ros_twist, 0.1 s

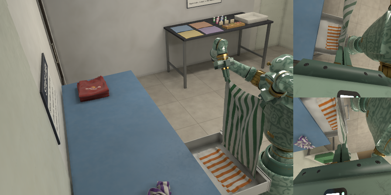R 418 -146 1247, 0 47 -89, -100 1 0, 2. L 413 160 1243, -1 -49 -87, -100 0 0, 2. Base. Camera 1246 1021 1986, -23 -83 -51, -94 32 -9

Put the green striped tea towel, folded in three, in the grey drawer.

right_twist: {linear: {x: -0.007, y: -0.020, z: -0.062}, angular: {x: -0.26, y: 0.00, z: 0.08}}
right_gripper: {position: 0.004}
left_twist: {linear: {x: 0.003, y: 0.002, z: -0.073}, angular: {x: 0.13, y: 0.04, z: -0.03}}
left_gripper: {position: 0.000}
cmd_vel: {linear: {x: 0.000, y: 0.000}, angular: {z: 0.00}}
